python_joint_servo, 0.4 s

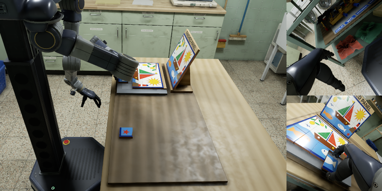R joints -8 62 -104 102 21 -102 114, 336 88 869, 10 0 -99, 99 1 10, 59, tips 16 9 125, 24 83 126, 7 84 126, -10 43 56, -22 42 51. L joints 72 -15 31 50 52 -60 -139, 104 290 505, 0 0 -100, -100 0 0, 96, tips 15 12 123, 21 -106 124, 4 -106 125, -13 -107 122, -28 -104 102. Torso joints 603. Base. Camera 363 -1002 1541, 7 81 -59, 100 -5 5
right.servo_j([-0.144, 1.088, -1.822, 1.787, 0.364, -1.776, 1.984])
right.gripper.move(0.059)
right.move_thumb(0.016, 0.009, 0.125)
right.move_index(0.024, 0.083, 0.126)
right.move_middle(0.007, 0.084, 0.126)
right.move_ring(-0.010, 0.043, 0.056)
right.move_little(-0.022, 0.042, 0.051)
left.servo_j([1.259, -0.259, 0.539, 0.873, 0.910, -1.056, -2.428])
left.gripper.move(0.096)
left.move_thumb(0.015, 0.012, 0.123)
left.move_index(0.021, -0.106, 0.124)
left.move_middle(0.004, -0.106, 0.125)
left.move_ring(-0.013, -0.107, 0.122)
left.move_little(-0.028, -0.104, 0.102)
torso.move(0.603)
base.move(0.000, 0.000, 0.000)

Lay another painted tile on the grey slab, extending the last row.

right.servo_j([-0.154, 1.098, -1.870, 1.770, 0.278, -1.793, 2.013])
right.gripper.move(0.064)
right.move_thumb(0.015, 0.008, 0.125)
right.move_index(0.024, 0.086, 0.126)
right.move_middle(0.007, 0.086, 0.126)
right.move_ring(-0.010, 0.040, 0.063)
right.move_little(-0.021, 0.040, 0.057)
left.servo_j([1.260, -0.259, 0.537, 0.874, 0.911, -1.055, -2.427])
